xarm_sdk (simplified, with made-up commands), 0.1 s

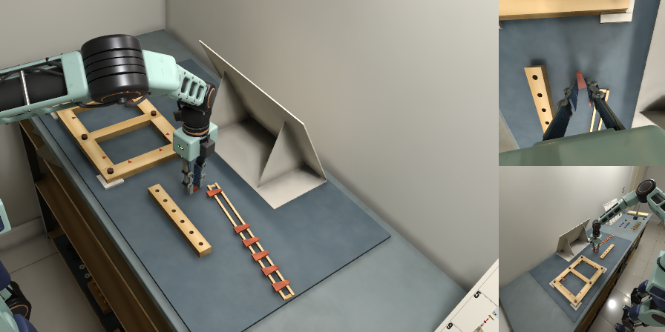R 542 -70 31, 0 0 -100, 98 21 0, 20. Base. Camera 11 -841 974, 50 54 -68, 79 -61 10
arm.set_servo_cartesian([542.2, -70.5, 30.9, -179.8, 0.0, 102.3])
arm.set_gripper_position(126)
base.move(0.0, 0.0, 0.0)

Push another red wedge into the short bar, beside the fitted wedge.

arm.set_servo_cartesian([542.5, -66.3, 55.5, -179.8, 0.0, 102.1])
arm.set_gripper_position(115)
